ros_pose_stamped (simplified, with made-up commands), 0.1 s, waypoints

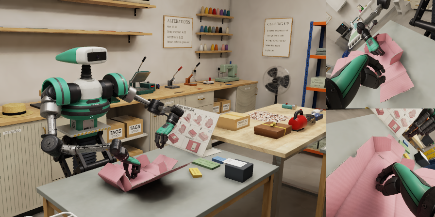R 442 -15 18, 1 0 -100, 3 100 0, 6, tips 15 36 125, 24 57 126, 6 57 125, -10 40 66, -21 39 60. L 448 205 140, 0 -4 -100, 1 100 -4, 6, tips 15 -36 123, 23 -58 125, 6 -56 125, -10 -40 66, -21 -39 59. Base. Camera 1655 -1031 726, -68 70 -21, 72 70 1
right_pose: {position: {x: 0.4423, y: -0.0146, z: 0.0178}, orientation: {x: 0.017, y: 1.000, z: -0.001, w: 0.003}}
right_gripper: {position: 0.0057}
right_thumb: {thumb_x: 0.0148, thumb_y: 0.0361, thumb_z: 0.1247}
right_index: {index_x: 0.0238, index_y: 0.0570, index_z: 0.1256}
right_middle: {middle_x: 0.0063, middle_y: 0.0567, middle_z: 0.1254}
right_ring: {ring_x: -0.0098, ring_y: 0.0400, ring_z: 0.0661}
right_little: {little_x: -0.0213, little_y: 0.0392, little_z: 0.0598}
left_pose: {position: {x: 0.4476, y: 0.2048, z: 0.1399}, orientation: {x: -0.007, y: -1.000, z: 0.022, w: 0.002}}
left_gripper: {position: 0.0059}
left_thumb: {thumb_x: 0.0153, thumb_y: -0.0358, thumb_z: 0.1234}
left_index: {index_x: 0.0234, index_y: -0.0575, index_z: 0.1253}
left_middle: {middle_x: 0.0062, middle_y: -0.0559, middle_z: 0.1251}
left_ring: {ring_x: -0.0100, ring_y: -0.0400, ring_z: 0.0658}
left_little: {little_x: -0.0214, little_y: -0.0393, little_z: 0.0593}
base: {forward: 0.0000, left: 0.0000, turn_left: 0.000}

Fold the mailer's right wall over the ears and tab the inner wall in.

right_pose: {position: {x: 0.4419, y: -0.0140, z: 0.0085}, orientation: {x: 0.016, y: 1.000, z: 0.001, w: 0.001}}
right_gripper: {position: 0.0000}
right_thumb: {thumb_x: 0.0131, thumb_y: 0.0408, thumb_z: 0.1236}
right_index: {index_x: 0.0238, index_y: 0.0571, index_z: 0.1256}
right_middle: {middle_x: 0.0062, middle_y: 0.0567, middle_z: 0.1255}
right_ring: {ring_x: -0.0097, ring_y: 0.0402, ring_z: 0.0652}
right_little: {little_x: -0.0210, little_y: 0.0391, little_z: 0.0588}
left_pose: {position: {x: 0.4478, y: 0.1856, z: 0.1396}, orientation: {x: -0.007, y: -1.000, z: 0.022, w: 0.002}}
left_gripper: {position: 0.0019}
left_thumb: {thumb_x: 0.0153, thumb_y: -0.0388, thumb_z: 0.1224}
left_index: {index_x: 0.0227, index_y: -0.0552, index_z: 0.1246}
left_middle: {middle_x: 0.0061, middle_y: -0.0536, middle_z: 0.1243}
left_ring: {ring_x: -0.0100, ring_y: -0.0410, ring_z: 0.0660}
left_little: {little_x: -0.0213, little_y: -0.0393, little_z: 0.0593}
base: {forward: 0.0000, left: -0.0002, turn_left: 0.000}
